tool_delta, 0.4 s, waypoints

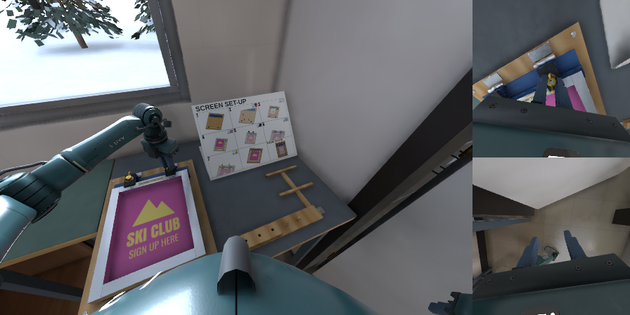R 489 516 8, 19 97 16, 64 1 -77, 50. L -258 435 421, 0 100 -1, 94 0 -34, 16. Base. Head 0 43. Camera 507, 0 68 73, 100 0 0

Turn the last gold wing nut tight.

L500500499500500549484
